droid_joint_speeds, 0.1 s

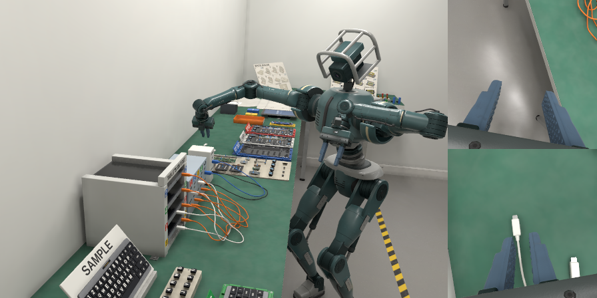R joints 106 65 -125 65 -96 97 -44, 400 -612 893, -39 -33 -86, -65 76 1, 18. L joints 124 66 -106 133 -100 88 -98, 413 271 1029, 47 15 -87, 29 -96 0, 50. Torso joints 342. Base. Camera 1565 1256 1544, -54 -78 -31, -83 56 4

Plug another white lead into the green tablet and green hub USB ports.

[-0.21, -0.11, 0.00, -0.38, 0.12, -0.13, -0.06, 0.84, 0.00, -0.02, 0.01, 0.00, 0.01, 0.02, 0.05, 0.55, -0.001, 0.000, 0.000, 0.00]
